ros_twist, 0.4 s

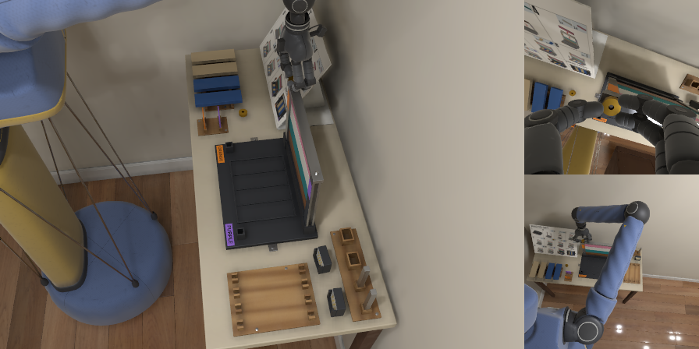R 758 -144 1147, 0 0 -100, 18 -98 0, 19, tips 0 -24 158, 15 19 160, -15 17 161. Base. Camera 455 -1075 2066, 13 57 -81, 97 -22 0

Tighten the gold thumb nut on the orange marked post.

twist: {linear: {x: 0.000, y: 0.000, z: -0.001}, angular: {x: -0.01, y: 0.01, z: -1.89}}
gripper: {position: 0.004}
thumb: {thumb_x: 0.000, thumb_y: 0.007, thumb_z: -0.005}
index: {index_x: 0.000, index_y: -0.010, index_z: -0.003}
middle: {middle_x: 0.000, middle_y: -0.010, middle_z: -0.006}
cmd_vel: {linear: {x: 0.000, y: 0.000}, angular: {z: 0.000}}
